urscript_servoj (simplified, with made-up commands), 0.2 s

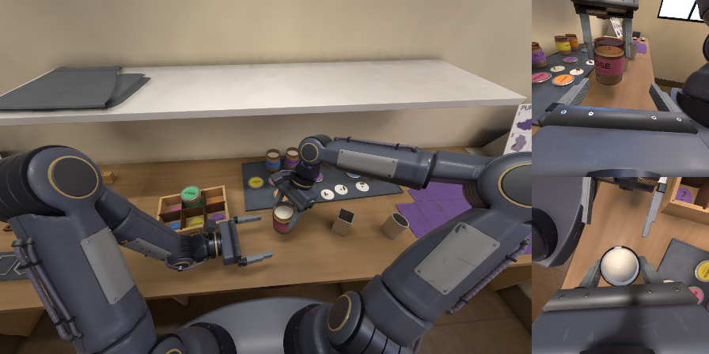R joints 39 28 68 109 -23 71 -76, 356 -106 139, -18 33 -93, 89 45 -1, 66. L joints -10 37 -9 139 100 67 2, 318 -36 104, 15 -98 -14, -99 -15 0, 110. Torso joints 421. Base. Head -8 46. Camera 52 -11 635, 68 -9 -73, -13 -99 0
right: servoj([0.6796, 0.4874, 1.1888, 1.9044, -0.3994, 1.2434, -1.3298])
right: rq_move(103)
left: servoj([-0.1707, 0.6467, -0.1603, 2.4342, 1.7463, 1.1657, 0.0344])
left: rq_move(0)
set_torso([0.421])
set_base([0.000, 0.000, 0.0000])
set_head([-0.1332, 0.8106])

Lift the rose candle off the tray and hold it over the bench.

right: servoj([0.5586, 0.5314, 1.2207, 1.9307, -0.3725, 1.2481, -1.3241])
right: rq_move(125)
left: servoj([-0.1711, 0.6474, -0.1600, 2.4339, 1.7473, 1.1650, 0.0348])
set_head([-0.1307, 0.8106])
